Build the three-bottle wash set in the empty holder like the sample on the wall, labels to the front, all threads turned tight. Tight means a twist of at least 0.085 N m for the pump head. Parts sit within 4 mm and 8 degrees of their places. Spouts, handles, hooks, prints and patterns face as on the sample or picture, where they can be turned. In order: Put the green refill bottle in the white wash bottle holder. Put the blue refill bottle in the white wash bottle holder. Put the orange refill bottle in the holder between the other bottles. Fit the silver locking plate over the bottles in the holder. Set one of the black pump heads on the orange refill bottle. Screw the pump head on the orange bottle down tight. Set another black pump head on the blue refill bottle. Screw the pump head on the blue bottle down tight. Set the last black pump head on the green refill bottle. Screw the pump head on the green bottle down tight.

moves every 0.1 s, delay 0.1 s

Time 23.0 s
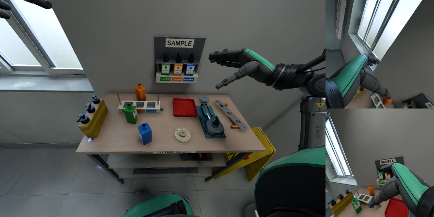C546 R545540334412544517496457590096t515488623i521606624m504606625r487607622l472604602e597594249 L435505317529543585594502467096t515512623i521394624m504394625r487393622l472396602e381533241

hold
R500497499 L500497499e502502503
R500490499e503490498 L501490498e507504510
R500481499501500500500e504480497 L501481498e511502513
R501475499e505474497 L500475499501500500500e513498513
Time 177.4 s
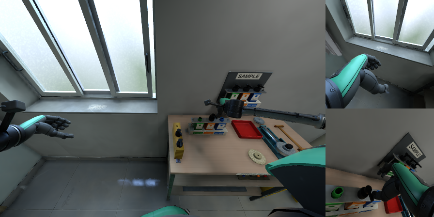C541 R583607369512595529537468587054t515513625i524582625m506582625r490540566l478539560e621539272 L408588316542582538567500425064t515493624i521414625m504414626r488413621l472411609e375539200

R478500500500504500500t500497499
R479500507500504500500
R485500515500504500500e488508522
R491500520500504500500t501499500
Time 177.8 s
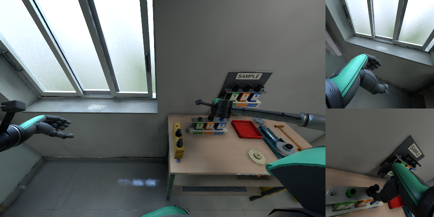C541 R574608370514595528542469585056t514511624i524582625m506582625r490540566l478539560e618543278 L408588316542582538567500426064t515493624i521414625m504414626r488413621l472411609e375539200

R500499522500504500500
R507501520500503500500
R514500516500503500500t501501501
R519500510500504500500t501502501
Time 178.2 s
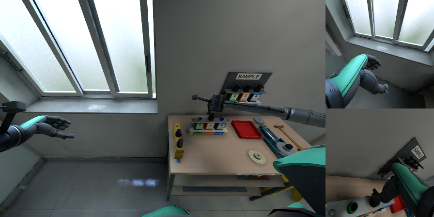C541 R575608378515595527547469583058t514509624i524582625m506582625r490540566l478539560e614546285 L408588316542582538567500426064t515493624i521414625m504414626r488413621l472411609e375539200

R522500503500504500500t501503501
R522500496500504500500
R519500489500504500500t500503500
R514500484500503500500
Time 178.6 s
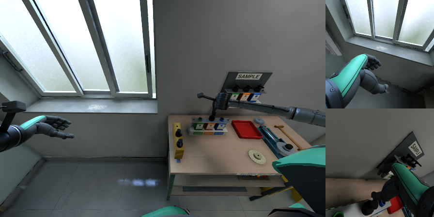C541 R584608379517595526552470580056t516511625i524582625m506582625r490540566l478539560e615545283 L408588316542582538567500425064t515493624i521414625m504414626r488413621l472411609e375539200

R508500480500503500500
R502500478500504500500
R494501480500504499500t498499499
R487501483500503499500
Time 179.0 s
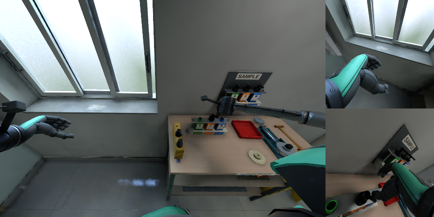C541 R586608371518595525556469577054t516513625i524582625m506582625r490540566l478539560e618543278 L408588316542582538567500425064t515493624i521414625m504414626r488413621l472411609e375539200

R481501490500503500500
R479500496500504500500t500497500
R479500505500504500500
R482500512500504500500
